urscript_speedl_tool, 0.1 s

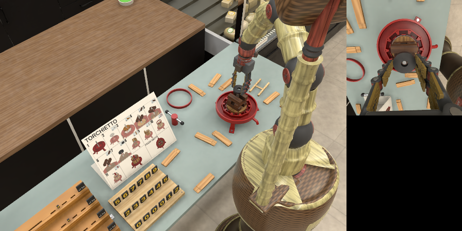R 272 1202 1194, -5 100 -5, 70 0 -72, 55. Base. Camera 1415, -4 76 65, 100 5 0

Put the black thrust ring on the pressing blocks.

speedl(in_tool([0.005, 0.002, 0.107, 0.00, 0.00, 0.00]), a=5)
rq_move(174)
set_base([0.000, 0.000, 0.00])
